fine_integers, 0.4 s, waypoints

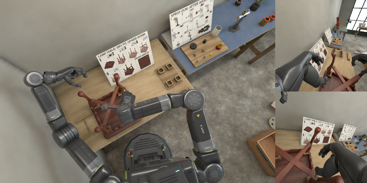R 430 123 323, 5 15 -99, 94 -34 -1, 39, tips 15 20 124, 23 74 125, 7 74 125, -10 40 66, -22 39 59. L 562 328 413, -31 -56 -77, -85 52 -3, 46, tips 15 -16 125, 24 -77 125, 6 -77 125, -10 -40 66, -21 -39 60. Base. Camera 199 80 1181, 31 -5 -95, -17 -99 0
42978,12253,32261,-24833,-17497,-1923,3907,1509,1957,12394,2345,7366,12520,659,7362,12484,-957,3981,6634,-2164,3947,5927,56205,32785,41342,12214,-21945,4732,4560,1481,-1620,12451,2418,-7656,12539,580,-7704,12529,-1007,-3978,6575,-2120,-3896,5951,0,0,0

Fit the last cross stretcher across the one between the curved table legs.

42696,4627,38279,-21801,-19601,-3046,3960,1500,1942,12394,2347,7360,12522,663,7368,12481,-962,3979,6651,-2149,3948,5931,56172,32791,41311,12215,-21943,4721,4550,1480,-1624,12452,2415,-7660,12537,577,-7708,12525,-1011,-3988,6578,-2091,-3886,5952,-2,-6,1
